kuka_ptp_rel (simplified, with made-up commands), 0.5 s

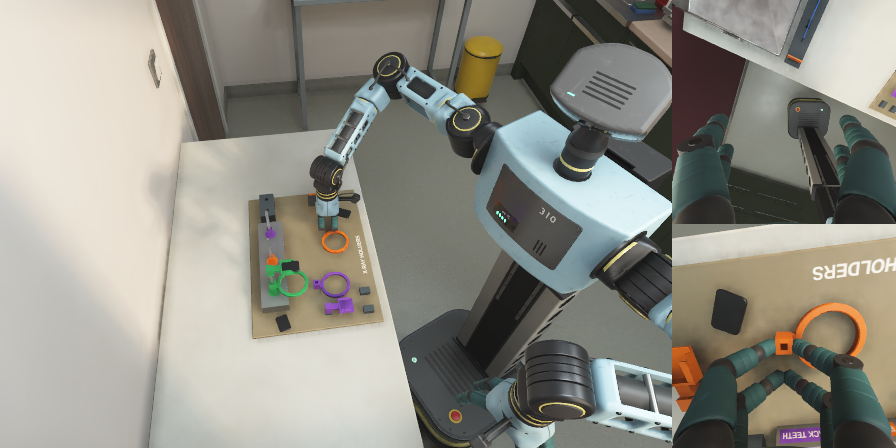R joints 64 93 -94 114 -102 62 142, 337 -430 31, 0 0 -100, 48 88 0, 11, tips 19 -14 130, 19 14 130, -19 6 127, -19 -6 127. L joints 134 56 -114 102 -64 98 -47, 442 265 356, 0 0 -100, 0 -100 0, 112, tips 19 66 131, 19 -66 131, -19 -66 131, -19 66 131. Torso joints 779. Base. Camera 741 283 1066, -32 -53 -78, -86 52 0

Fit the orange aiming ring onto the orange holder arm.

R: PTP_REL {A1 2.35, A2 2.35, A3 3.47, A4 2.70, A5 2.61, A6 5.38, A7 -2.55}
R: GRIP(0.0)
R: SET_thumb({thumb_x 0.0, thumb_y 4.2, thumb_z -2.7})
R: SET_index({index_x 0.0, index_y -3.8, index_z -2.8})
R: SET_middle({middle_x 0.0, middle_y -3.3, middle_z -2.3})
R: SET_ring({ring_x 0.0, ring_y 4.0, ring_z -1.9})
L: PTP_REL {A1 0.03, A2 0.06, A3 0.00, A4 0.06, A5 -0.01, A6 0.01, A7 0.01}
